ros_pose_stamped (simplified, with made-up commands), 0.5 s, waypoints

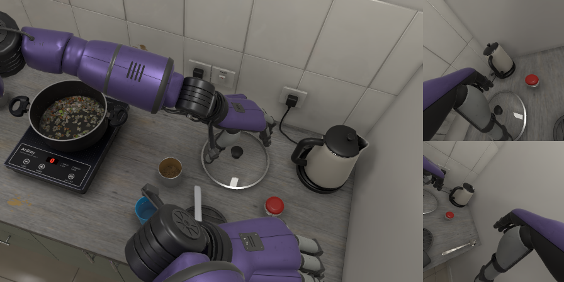R 640 81 403, 5 -22 -98, 99 -14 8, 168, tips 26 -19 216, 37 182 218, 7 183 219, -22 184 213, -49 181 180. L 853 465 160, 0 1 -100, -100 8 0, 168, tips 27 18 216, 37 -182 218, 7 -183 220, -22 -184 212, -49 -181 180. Camera 424 -6 1214, 29 43 -85, 88 -46 7
right_pose: {position: {x: 0.6401, y: 0.0812, z: 0.4025}, orientation: {x: 0.752, y: 0.649, z: -0.051, w: 0.099}}
right_gripper: {position: 0.1680}
right_thumb: {thumb_x: 0.0262, thumb_y: -0.0186, thumb_z: 0.2162}
right_index: {index_x: 0.0368, index_y: 0.1824, index_z: 0.2183}
right_middle: {middle_x: 0.0070, middle_y: 0.1832, middle_z: 0.2193}
right_ring: {ring_x: -0.0219, ring_y: 0.1839, ring_z: 0.2128}
right_little: {little_x: -0.0491, little_y: 0.1808, little_z: 0.1800}
left_pose: {position: {x: 0.8526, y: 0.4647, z: 0.1601}, orientation: {x: -0.677, y: 0.736, z: 0.004, w: 0.001}}
left_gripper: {position: 0.1680}
left_thumb: {thumb_x: 0.0267, thumb_y: 0.0184, thumb_z: 0.2162}
left_index: {index_x: 0.0370, index_y: -0.1823, index_z: 0.2183}
left_middle: {middle_x: 0.0074, middle_y: -0.1828, middle_z: 0.2196}
left_ring: {ring_x: -0.0221, ring_y: -0.1841, ring_z: 0.2123}
left_little: {little_x: -0.0492, little_y: -0.1806, little_z: 0.1801}

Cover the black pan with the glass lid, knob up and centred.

right_pose: {position: {x: 0.6402, y: 0.0812, z: 0.4025}, orientation: {x: 0.752, y: 0.649, z: -0.051, w: 0.099}}
right_thumb: {thumb_x: 0.0261, thumb_y: -0.0185, thumb_z: 0.2162}
right_index: {index_x: 0.0369, index_y: 0.1823, index_z: 0.2183}
right_middle: {middle_x: 0.0069, middle_y: 0.1831, middle_z: 0.2193}
right_ring: {ring_x: -0.0219, ring_y: 0.1838, ring_z: 0.2128}
right_little: {little_x: -0.0491, little_y: 0.1807, little_z: 0.1800}
left_pose: {position: {x: 0.8672, y: 0.4809, z: 0.1330}, orientation: {x: -0.677, y: 0.736, z: 0.004, w: 0.001}}
left_gripper: {position: 0.1273}
left_thumb: {thumb_x: 0.0258, thumb_y: -0.0097, thumb_z: 0.2176}
left_index: {index_x: 0.0369, index_y: -0.1575, index_z: 0.2197}
left_middle: {middle_x: 0.0075, middle_y: -0.1601, middle_z: 0.2188}
left_ring: {ring_x: -0.0220, ring_y: -0.1600, ring_z: 0.2123}
left_little: {little_x: -0.0487, little_y: -0.1674, little_z: 0.1870}
